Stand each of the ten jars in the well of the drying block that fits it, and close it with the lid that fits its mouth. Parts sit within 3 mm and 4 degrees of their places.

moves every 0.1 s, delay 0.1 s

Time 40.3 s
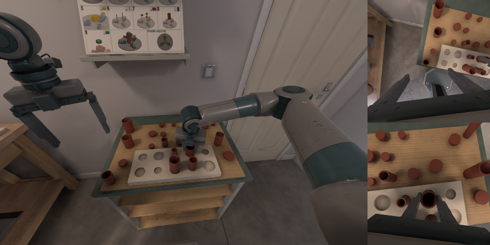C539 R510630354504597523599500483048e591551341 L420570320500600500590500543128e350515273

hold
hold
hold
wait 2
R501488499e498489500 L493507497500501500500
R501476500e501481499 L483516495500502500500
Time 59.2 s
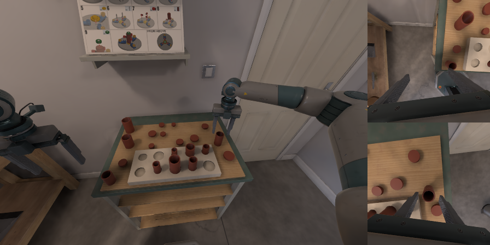C539 R554620375500600500599500483068e623549326 L387603314500600500596500529128e335542247

hold
R501507499
R501515499
R501522499
R500522499
R500518499
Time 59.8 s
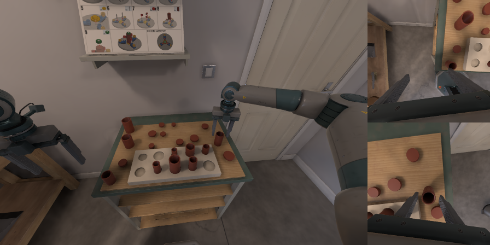C539 R554626375500600500599500483068e623552326 L387603314500600500596500529128e335542247

R500511499
R501505499
hold
R501500499
hold
hold
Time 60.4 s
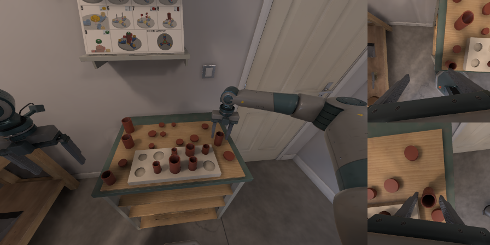C539 R554629375500600500599500483068e622554326 L387603314500600500596500529128e335542247

R501499499500500501475
hold
R501499499
hold
hold
R500499499500500500497
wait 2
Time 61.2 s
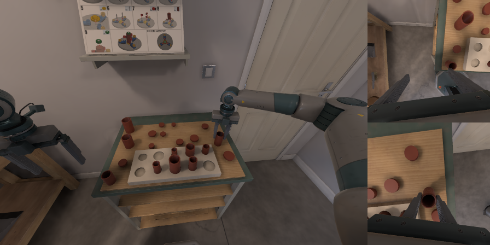C539 R554629375500600500599500483046e623554326 L387603314500600500596500529128e335542247

hold
R500487498
R498474497
R489457494
R479450489e487474508
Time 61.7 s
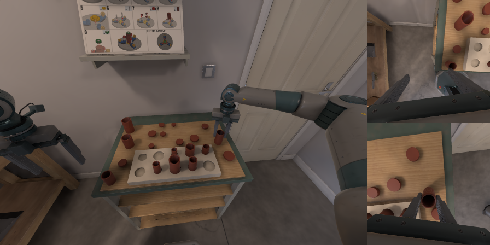C539 R553622375499600500599501483046e623550326 L387603314500600500596500529128e335542247

R466450483
R457456478
R449466474
R445474472500500500500
R442481471
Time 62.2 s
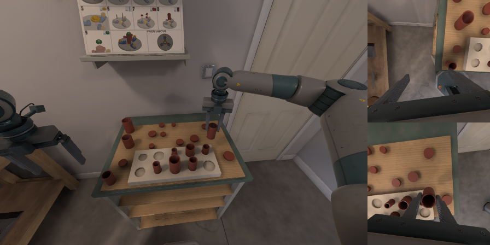C539 R534605366500600500599500483046e612541332 L387603314500600500596500529128e335542247

R441486471e454487520
R441489470e451488519
R441491470e450488517
R441492470
R441492470
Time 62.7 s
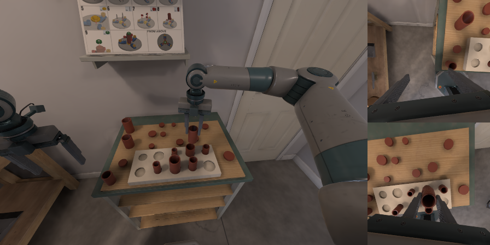C539 R507600354500600500599500483046e591535340 L387603314500600500596500529128e335542247

R441491470
R440491470
R440492470
R440493470e438492503
R441497470e438493500
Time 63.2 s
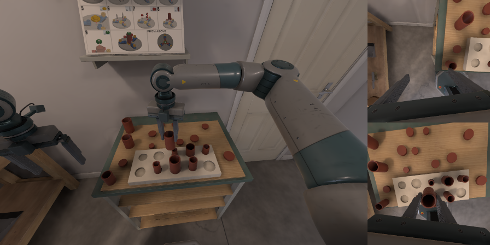C539 R480597341500600500599500483046e565532344 L387603314500600500596500529128e335542247

R441502471
R443511471
R446520473
R455534477
R464544481
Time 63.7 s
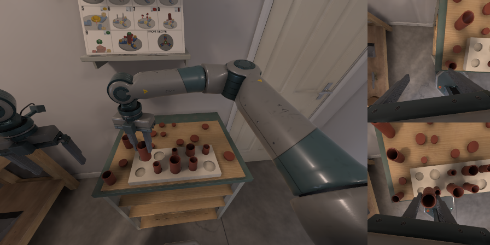C539 R455604330500600500599500483046e540534343 L388603314500600500596500529128e336542247

R479545488
R489538493
R498523497
hold
hold
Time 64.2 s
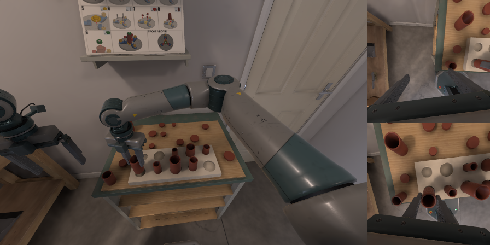C539 R449618327500600500599500483046e533543342 L388603314500600500596500529128e336542247

R501499499
hold
R501500499
R502504499
R502508499
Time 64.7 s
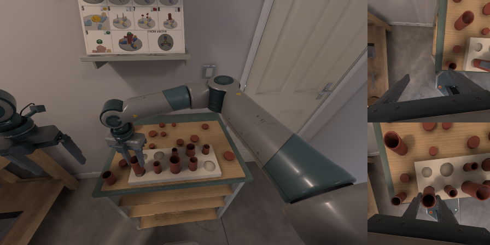C539 R449619327500600500599500483046e533543342 L388603314500600500596500529128e336542247

R502511499
R501511499
R501510499
R501508499
R501506499
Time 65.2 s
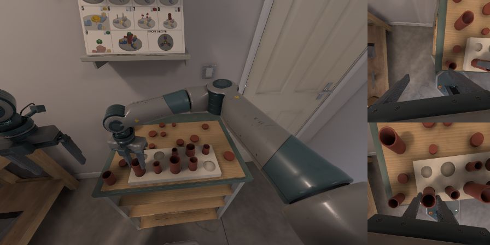C539 R449624327500600500599500483046e533546343 L388603314500600500596500529128e336542247

R501505499
hold
hold
hold
R501499499500500500516
hold
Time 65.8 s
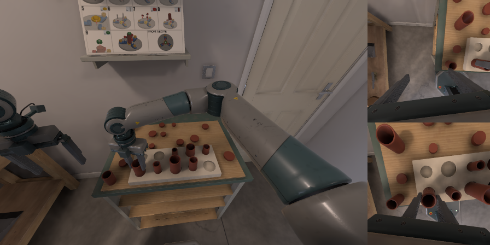C539 R449625327500600500599500483046e533547343 L388603314500600500596500529128e336542247

hold
hold
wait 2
R501487499
R502474499 L503500499
R507457500 L511506501
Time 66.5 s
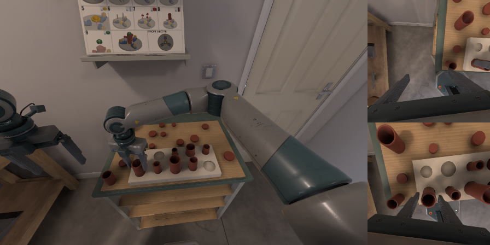C539 R449622327500600500599500483062e533545343 L388603314500600500596500529128e336542247

R514448499 L522514503500499500460
R529449501 L537524506500498500460e508494532
R544459501e540473504 L549531508500497500460e512493543
R558476502e554484506 L555536509500497500477
R564489502e558492505 L555537509500497500500
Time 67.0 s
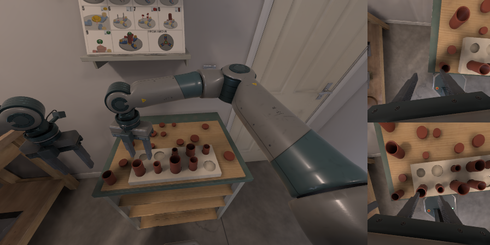C539 R463603327499600500599501483062e547533344 L403614317499600500595501532065e340539262

R567497502500499499500e562499504 L546535508500497499500
R567500502e564501501 L534529505
R567500502e566504498 L518518502
R567500501499499499500e567504494
R567500501e568505490 L502501499
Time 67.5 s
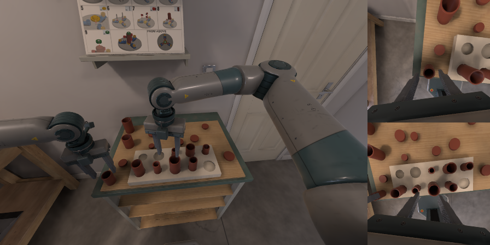C539 R491603328499600500599501484062e575533343 L416625319500600500594500534065e345541275

R568500502e568506486
R568500502500499500500e568506481
R568500503e568505476
R567500502500499499500
R567500502
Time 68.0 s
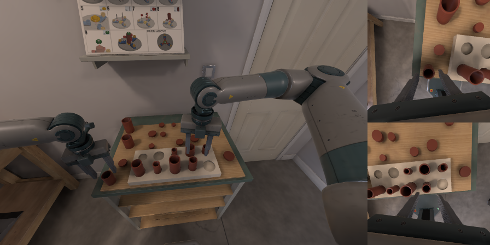C539 R521603329499600500599501485062e606535334 L416625319500600500594500534065e345541275

R567499502500499499500
R567500502
R568500502e561510455
R567500502e556508452 L501499499
R567499502500499499500
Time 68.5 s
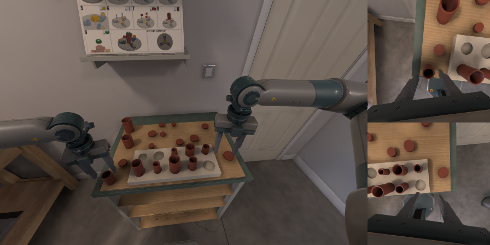C539 R550603331499600500599501486062e634539315 L416625319500600500594500534065e344541275

R566499502
R567499502500499499500
R566500502
R566500502
R564499502500499499500
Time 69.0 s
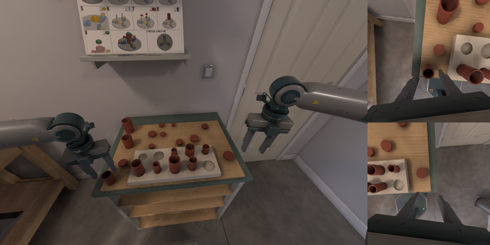C539 R579603332499600500599501488062e653545291 L416625319500600500594500534065e344541276

R555499502
R542499501
R524500500
R511499500
hold
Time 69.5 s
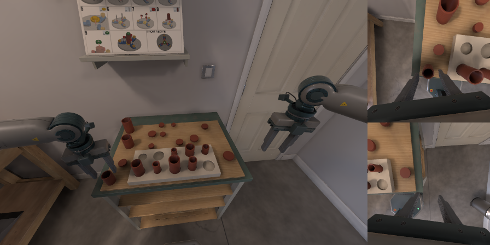C539 R596603332500600500599500489062e659548277 L416625319500600500594500534065e344541276

hold
R499499499 L500499499
hold
hold
R499499499
R498499499 L499499499
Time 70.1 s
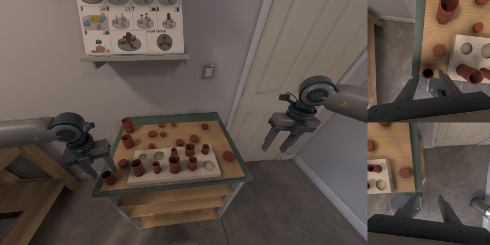C539 R596603332500600500599500489062e659548277 L416625319500600500594500534065e344541276

hold
hold
hold
hold
L499507498
L499515498
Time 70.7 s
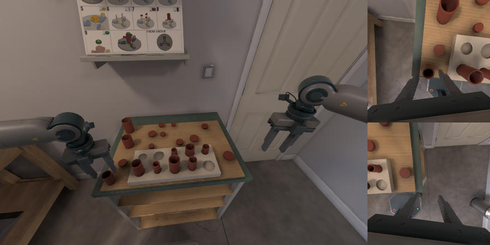C539 R596603332500600500599500489062e659548278 L415626319500600500594500534065e344542276

L499522498
L500523499
L500518499
L500512498
hold
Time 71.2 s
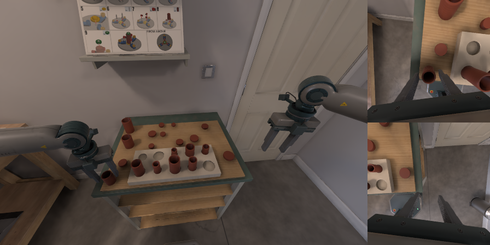C539 R596603332500600500599500489062e659548278 L415634319500600500594500534065e345546277

hold
L500500499
hold
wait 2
L500499499500499500475
hold
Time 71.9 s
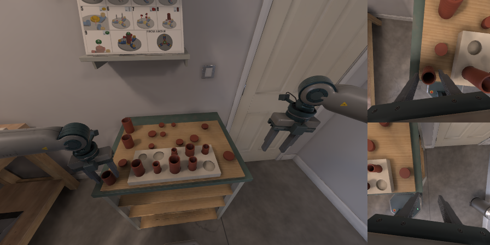C539 R596603332500600500599500489062e659548278 L415635319500600500594500534060e344546277

hold
hold
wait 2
L502487501
L507476506
L519467517
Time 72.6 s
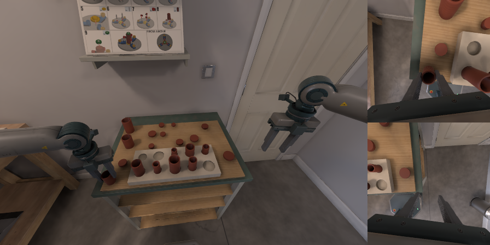C539 R596603332500600500599500489062e659548278 L416632320500600500594500535042e345545277

L532468529e526478540
L543476539e537479553
Re500497500 L549484544
L551492545
L549496543
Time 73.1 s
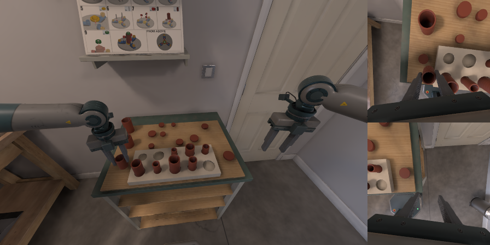C539 R595603332500600500599500489062e659547277 L434622336500600499594500535042e360537298

L541502536
L531505527
L518504516
L507502507
hold
